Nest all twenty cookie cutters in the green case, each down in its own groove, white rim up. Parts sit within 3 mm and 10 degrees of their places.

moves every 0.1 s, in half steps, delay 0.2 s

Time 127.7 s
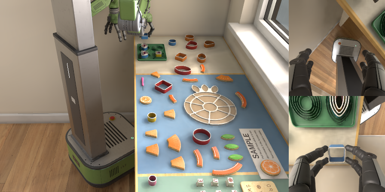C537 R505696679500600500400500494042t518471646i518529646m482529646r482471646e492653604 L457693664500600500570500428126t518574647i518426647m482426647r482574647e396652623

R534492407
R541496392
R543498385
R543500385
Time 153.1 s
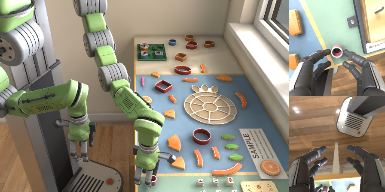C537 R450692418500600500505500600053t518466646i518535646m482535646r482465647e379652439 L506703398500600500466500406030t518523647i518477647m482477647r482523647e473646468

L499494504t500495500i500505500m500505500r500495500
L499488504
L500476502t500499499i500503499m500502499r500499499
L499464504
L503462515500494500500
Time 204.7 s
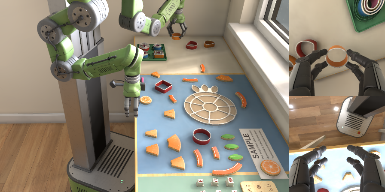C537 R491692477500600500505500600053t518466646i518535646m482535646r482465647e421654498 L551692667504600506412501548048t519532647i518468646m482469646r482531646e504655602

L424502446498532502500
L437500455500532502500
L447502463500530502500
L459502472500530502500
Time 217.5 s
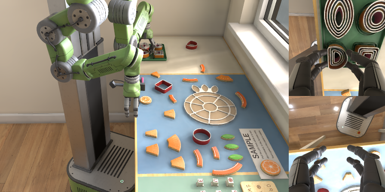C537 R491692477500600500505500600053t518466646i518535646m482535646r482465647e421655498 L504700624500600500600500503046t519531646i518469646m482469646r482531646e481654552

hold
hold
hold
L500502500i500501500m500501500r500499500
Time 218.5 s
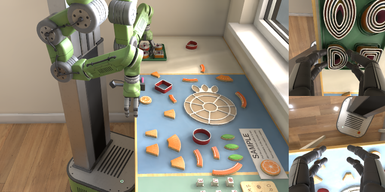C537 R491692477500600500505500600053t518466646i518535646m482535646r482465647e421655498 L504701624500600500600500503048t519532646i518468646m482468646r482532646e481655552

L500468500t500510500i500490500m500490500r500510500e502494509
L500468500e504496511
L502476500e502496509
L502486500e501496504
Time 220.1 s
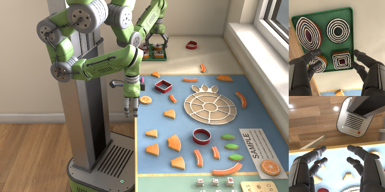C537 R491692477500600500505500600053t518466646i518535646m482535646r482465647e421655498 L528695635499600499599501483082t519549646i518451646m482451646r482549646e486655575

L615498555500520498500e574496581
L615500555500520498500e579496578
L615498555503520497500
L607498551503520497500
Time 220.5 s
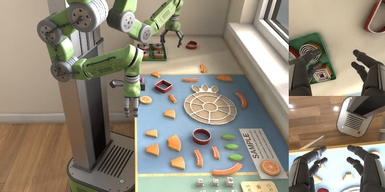C537 R491692477500600500505500600053t518466646i518535646m482535646r482465647e421655498 L552695646499600499595501469082t519549646i518451646m482451646r482549646e502653593

L600498548501520496500
L587502542500520498500
L570506535502518498500
L550512524503516497500
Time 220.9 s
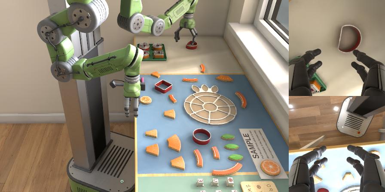C537 R491692477500600500505500600053t518466646i518535646m482535646r482465647e421655498 L573695657499600499589501455082t519549646i518451646m482451646r482549646e518649606

L531516515501512496500
L514512509
L505506505
L500500500502500498500
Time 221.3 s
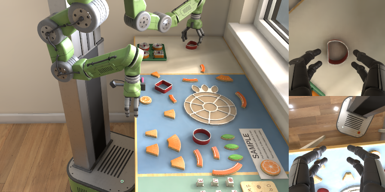C537 R491692477500600500505500600053t518466646i518535646m482535646r482465647e421655498 L581698660499600499585500447082t519549646i518451646m482451646r482549646e524648611

hold
L498498500
hold
L498500500
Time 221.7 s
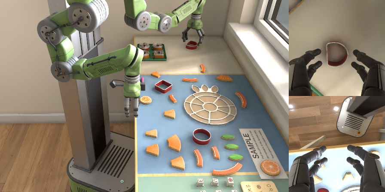C537 R491692477500600500505500600053t518466646i518535646m482535646r482465647e421655498 L581698661500600500585500447082t519549646i518451646m482451646r482549646e524648611

hold
L497498497
hold
hold
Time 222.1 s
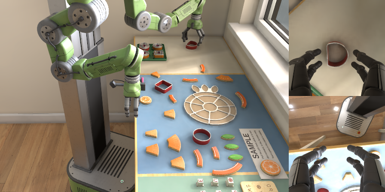C537 R491692477500600500505500600053t518466646i518535646m482535646r482465647e421655498 L581698661500600500585500447082t519549646i518451646m482451646r482549646e524648611

hold
L498512498t500493500i500506500m500506500r500493500
L498524498t500487500i500512500m500512500r500488500
L498522498t500488500i500513500m500513500r500487500
L498510500t500499500i500502500m500502500r500498500
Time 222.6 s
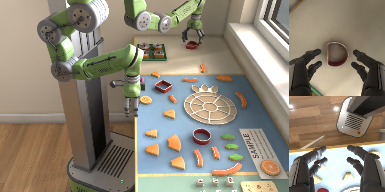C537 R491692477500600500505500600053t518466646i518535646m482535646r482465647e421655498 L581700660500600500585500447075t519545646i518454646m482454646r482546646e524649610

Lt500498500i500505500m500505500r500495500
Lt500497500i500505500m500505500r500495500
Lm500505500
Lt500497500m500504500r500496500
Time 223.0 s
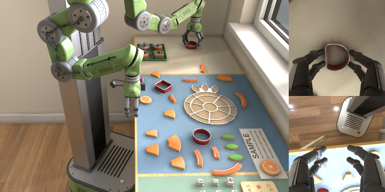C537 R491692477500600500505500600053t518466646i518535646m482535646r482465647e421655498 L581703660500600500585500448060t519538646i518463646m482462646r482537646e524650610

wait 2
L498494498
L498488498
L498474498
L497464497
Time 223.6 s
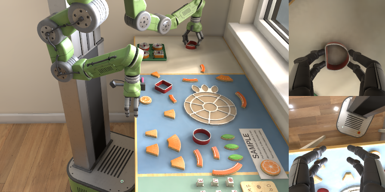C537 R491692477500600500505500600053t518466646i518535646m482535646r482465647e421655498 L581702660500600500585500448057t519537647i518464647m482464647r482536646e524650610

L487462493500498500500
L472468487500492500500
L452476477500488500500
L433482468500484500500
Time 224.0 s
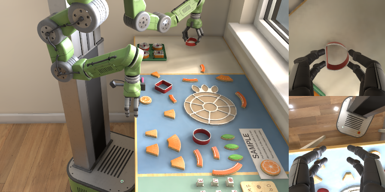C537 R491692477500600500505500600053t518466646i518535646m482535646r482465647e421655498 L579695659500600500586500450057t519537647i518464647m482464647r482536646e522648609

L413490459498482500500
L398494452498482502500
L387498445500482502500
L380500444500482502500
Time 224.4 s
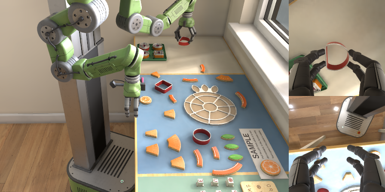C537 R491692477500600500505500600053t518466646i518535646m482535646r482465647e421655498 L562692651501600500592499460057t519537647i518464647m482464647r482536646e509651599

Re500502500 L376502441498482502500e413494414
L378502441498482502500
L382502444499482504500
L389502448499482504500
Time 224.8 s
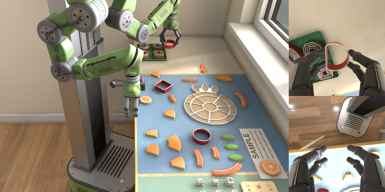C537 R491692477500600500505500600053t518466646i518535646m482535646r482465647e421655498 L537692639502600500596499473057t519537647i518464647m482464647r482536646e490651581

L401502451497482503500
L413502458498482502500e473500428
L426502465500482502500e487510442
Re502500500 L441502472499482504500e495510452
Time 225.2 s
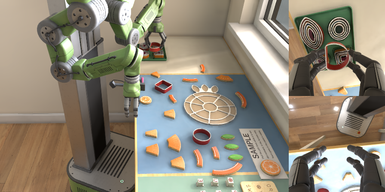C537 R491692477500600500505500600053t518466646i518535646m482535646r482465647e421655498 L516692629501600500599499485057t519537647i518464647m482464647r482536646e481650563

L456502478499482504500
L467502484498484502500
L478504491498486502500
L485506494500490502500
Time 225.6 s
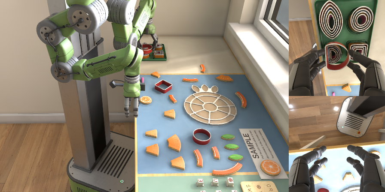C537 R491692477500600500505500600053t518466646i518535646m482535646r482465647e421655498 L506692624501600500600499498057t519537647i518464647m482464647r482536646e481651555

L493506496
L496506499500498500500
hold
L500502500
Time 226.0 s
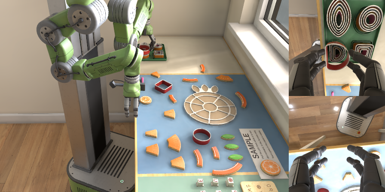C537 R491692477500600500505500600053t518466646i518535646m482535646r482465647e421655498 L504693623500600500600500503057t519537647i518464647m482464647r482536646e481652553

hold
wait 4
L502500502
hold
hold
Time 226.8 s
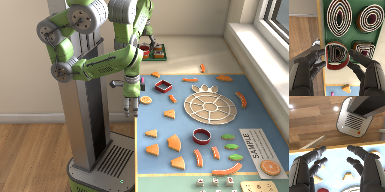C537 R491692477500600500505500600053t518466646i518535646m482535646r482465647e421655498 L504694623500600500600500503057t519537647i518464647m482464647r482536646e481652553

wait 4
L500508498500502500500
L502516498500504502500
L502522500
L500524500500502500500
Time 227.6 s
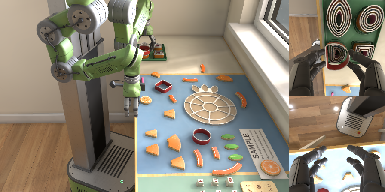C537 R491692477500600500505500600053t518466646i518535646m482535646r482465647e421655498 L504695623500600500600500502057t519537647i518464647m482464647r482536646e481653553

L500520500
L500516500
L500512500
L500506500
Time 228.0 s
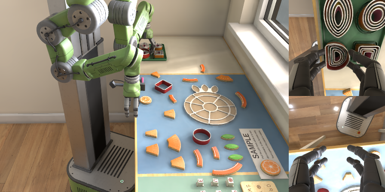C537 R491692477500600500505500600053t518466646i518535646m482535646r482465647e421655498 L504699623500600500600500501057t519537647i518464647m482464647r482536646e480655553

L500502500
hold
hold
L500500500500498500500
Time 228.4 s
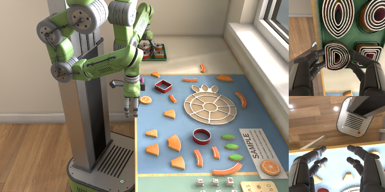C537 R491692477500600500505500600053t518466646i518535646m482535646r482465647e421655498 L504701623500600500600500501057t519537647i518464647m482464647r482536646e480655553

L500502500500496500500
hold
L500502500
L500502500
hold
